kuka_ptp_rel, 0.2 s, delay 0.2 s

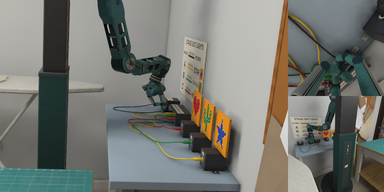R joints -37 13 81 13 -110 42, 395 224 33, 35 -2 -94, 93 -4 35, 14, tips 0 29 105, 7 4 148, -7 4 148. Torso joints 775. Base. Camera -32 -1554 491, 18 96 -21, 98 -17 7

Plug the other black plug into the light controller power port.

GRIP(13.9)
SET_thumb({thumb_x 0.0, thumb_y 0.3, thumb_z 1.4})
